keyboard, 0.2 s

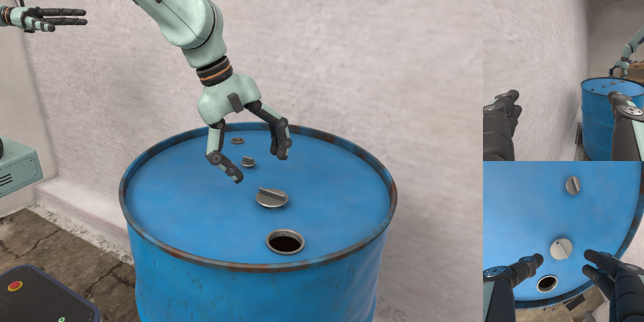R 27 356 667, 39 92 2, 85 -37 38, 72, tips 0 -48 177, 15 46 178, -15 46 178. L -568 196 1324, 98 7 -17, -18 2 -98, 152, tips 0 92 177, 15 -91 178, -15 -91 178. Camera 1306, 0 47 88, 100 1 0

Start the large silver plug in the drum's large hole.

R> d5 f8 w1 k2
